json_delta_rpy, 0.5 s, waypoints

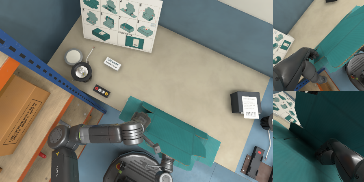R 446 36 772, 69 13 -71, 70 13 70, 0, tips 14 49 121, 21 54 127, 4 51 126, -13 50 121, -28 49 109. L 388 194 927, -35 6 -93, -92 14 36, 79, tips 15 1 124, 21 -94 125, 4 -94 125, -12 -95 122, -27 -92 108. Base. Camera 367 205 1762, 20 10 -97, 48 -88 1

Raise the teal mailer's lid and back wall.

{"right": {"position": {"x": -0.6, "y": -0.7, "z": -4.5}, "rotation": {"roll": -0.2, "pitch": 0.5, "yaw": 0.0}, "thumb": {"thumb_x": 1.3, "thumb_y": 0.4, "thumb_z": 0.3}, "index": {"index_x": -0.6, "index_y": -9.1, "index_z": -3.1}, "middle": {"middle_x": 0.3, "middle_y": -2.5, "middle_z": -0.9}, "ring": {"ring_x": 0.0, "ring_y": 0.6, "ring_z": 0.5}, "little": {"little_x": 0.1, "little_y": -0.1, "little_z": 0.0}}, "left": {"position": {"x": -27.6, "y": -0.3, "z": -23.8}, "rotation": {"roll": -0.3, "pitch": 1.1, "yaw": 0.0}, "grip": 0.82, "thumb": {"thumb_x": 0.1, "thumb_y": -0.1, "thumb_z": 0.0}, "index": {"index_x": 0.0, "index_y": 1.7, "index_z": 0.2}, "middle": {"middle_x": 0.1, "middle_y": 0.1, "middle_z": 0.0}, "ring": {"ring_x": 0.0, "ring_y": -0.1, "ring_z": 0.0}, "little": {"little_x": -0.1, "little_y": -3.4, "little_z": -0.7}}}
